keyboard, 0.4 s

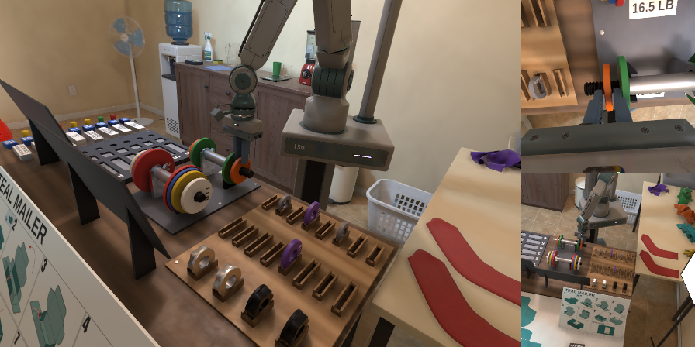R -32 358 769, 1 100 0, -77 1 64, 16. Base. Camera 471, 3 47 88, 100 -7 0

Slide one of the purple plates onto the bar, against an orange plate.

> d23 r21 s18 z8
